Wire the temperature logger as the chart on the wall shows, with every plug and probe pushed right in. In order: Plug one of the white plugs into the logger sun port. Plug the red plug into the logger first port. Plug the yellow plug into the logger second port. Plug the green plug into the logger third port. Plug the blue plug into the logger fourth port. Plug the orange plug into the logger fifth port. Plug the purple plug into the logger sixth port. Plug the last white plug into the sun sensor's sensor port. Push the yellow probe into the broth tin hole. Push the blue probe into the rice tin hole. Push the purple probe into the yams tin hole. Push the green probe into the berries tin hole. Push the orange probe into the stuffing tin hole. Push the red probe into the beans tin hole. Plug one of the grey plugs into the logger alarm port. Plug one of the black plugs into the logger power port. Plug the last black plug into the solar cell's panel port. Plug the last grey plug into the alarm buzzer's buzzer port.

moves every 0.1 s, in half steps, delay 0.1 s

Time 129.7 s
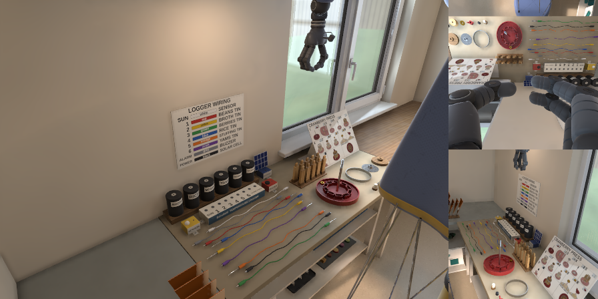C527 R599571578500600500417500445022t500477659i515521660m485521660e706460570

B487532498
B483540497
B479548496
B477554496
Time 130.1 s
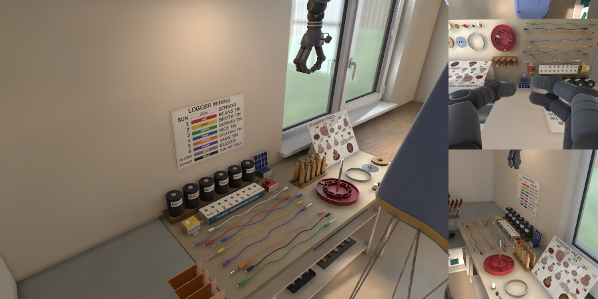C527 R589570562501600500416501445022t500477659i515521660m485521660e697460554

B476558496
B475561496
B474561496
B474559496
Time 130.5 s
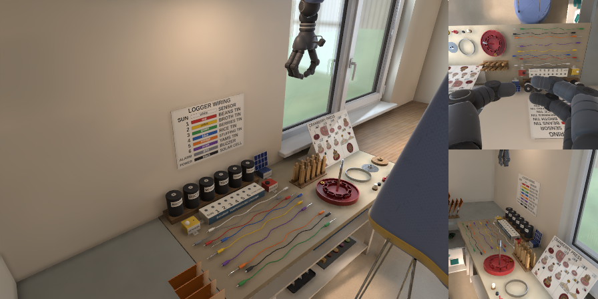C527 R576571540501600500416501447022t500477659i515521660m485521660e684460531

B476556496
B479551496
B482544497
B485536497
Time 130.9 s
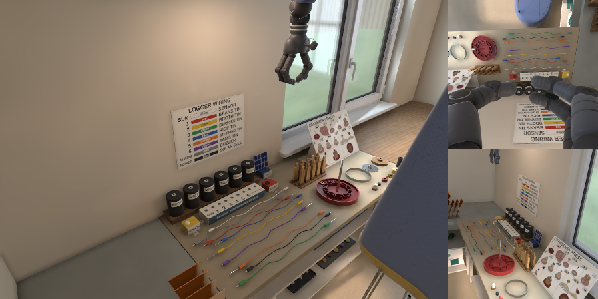C527 R564570521501600501415501447022t500477659i515521660m485521660e672460511

B489526498
B493516499
hold
hold
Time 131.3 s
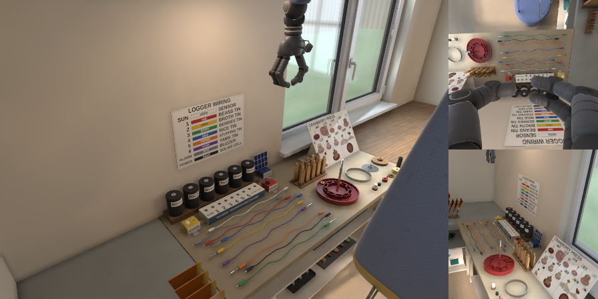C527 R559570514501600500415501448022t500477659i515521660m485521660e668460504

hold
hold
hold
R495496491
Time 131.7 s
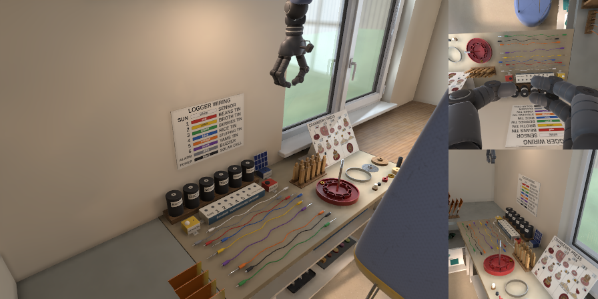C527 R560571515501600500415500448022t500477659i515521660m485521660e668460504

E488499
R501498497 E462497
E430494
E406492
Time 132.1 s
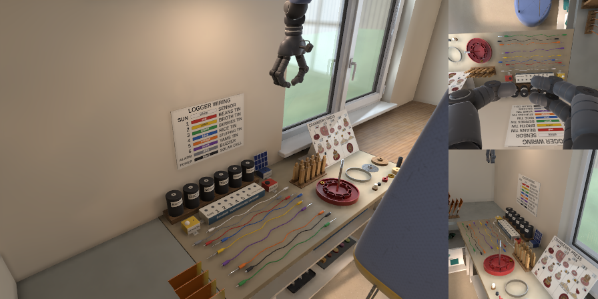C527 R560571515501600500415501448022t500477659i515521660m485521660e668460504

E401492
E417493
E448496
hold
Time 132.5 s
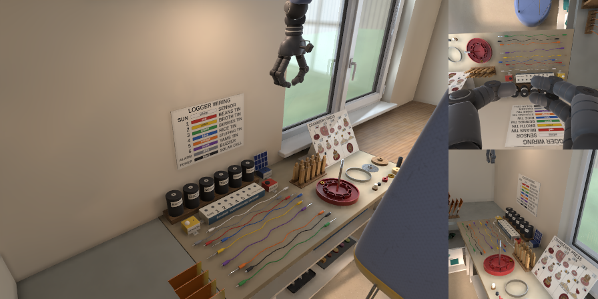C527 R560571515501600500415501448022t500477659i515521660m485521660e668460504

hold
hold
hold
hold
hold
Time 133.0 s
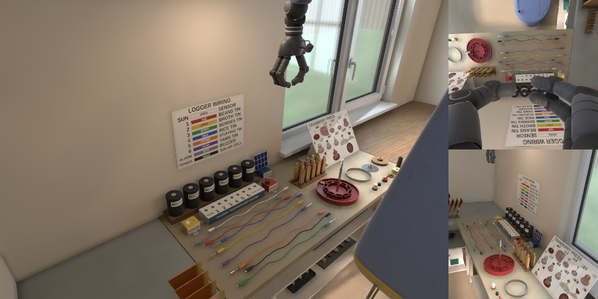C527 R560571515501600500415501448022t500477659i515521660m485521660e668460504

R499508497
R500522500500502500500
R501538503500508500500
R502552504500516500500
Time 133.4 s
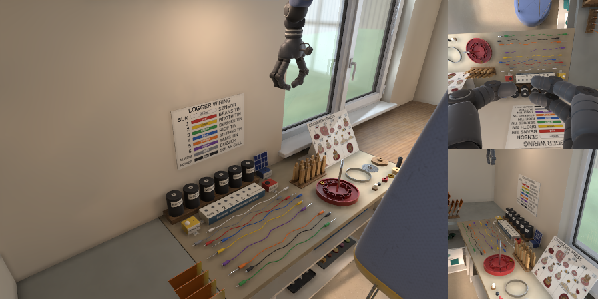C527 R560576516501600500413501450022t500477659i515521660m485521660e667463506

R503572507503522499500e489540533
R504590509503524499500e485548537
R504598509501524498500e484556542
R503600511500522500500e486560543
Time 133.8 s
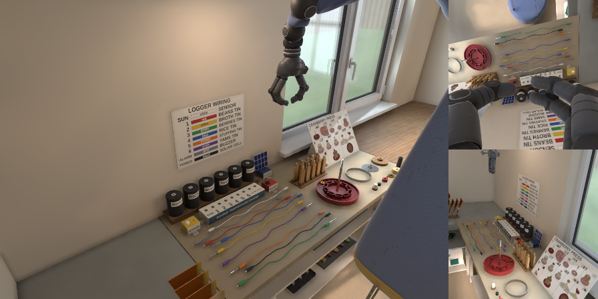C527 R561594518502600501406502466022t500477659i515521660m485521660e664473514

R504600512502522501500e487560541
R505598510502524501500e488562539
R505598510503524499500e486564538
R505598510503522499500e483566536
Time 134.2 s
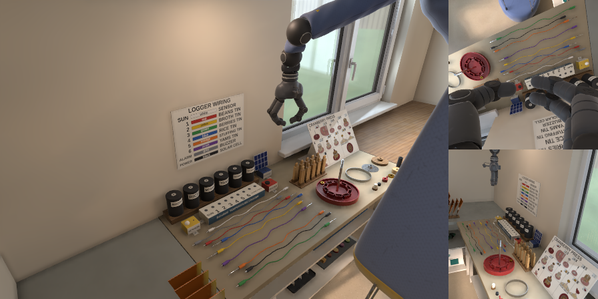C527 R562617522503600501402503483022t500477659i515521660m485521660e660485522

R503598511503522502500e484568535
R503598511503524502500e486566531
R506600513503524499500e484570530
R504600512503522499500e484574530
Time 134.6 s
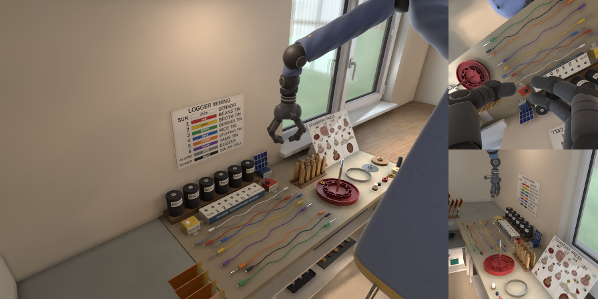C527 R563639525503600502400503500022t500477659i515521660m485521660e656499529

R504598512502522501500e485574528
R504598512503522502500e489572526
R505598510503522502500e484576523
R505598510502524501500e483576520
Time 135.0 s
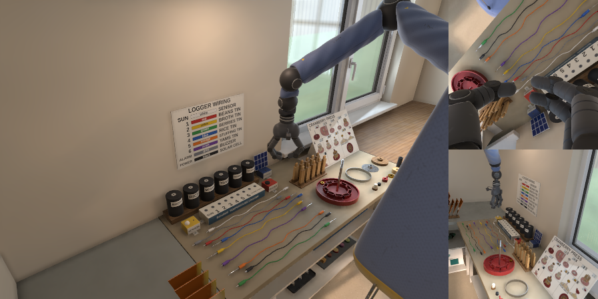C527 R564661528504600502402503517022t500477659i515521660m485521660e652514534

R504598512503524499500e486578520
R506600513504522500500e485580517
R507598516503522502500e489578514
R511592525503524502500e501582514
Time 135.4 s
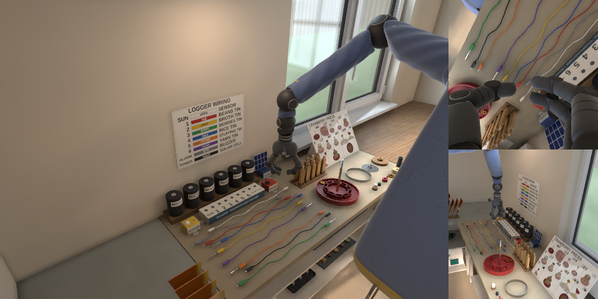C527 R566684532505600503406503534022t500477659i515521660m485521660e648530537

R515578544503524502500e529602518
R524562566503522502500e551610517
R532540582502522501500e558584512
R534520591504524500500
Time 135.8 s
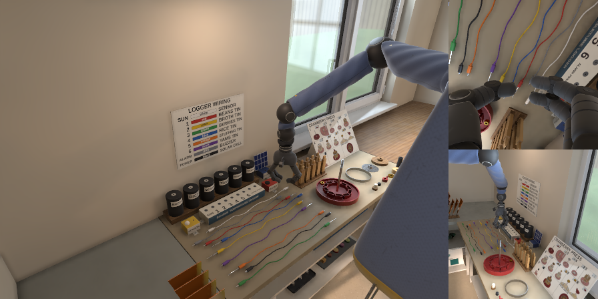C527 R571698546505600503414503550022t500477659i515521660m485521660e656550540

R533510592504524500500e542550504
R531510591504522500500e533546503
R534528588504522500500e513538501
R527540579504522500500
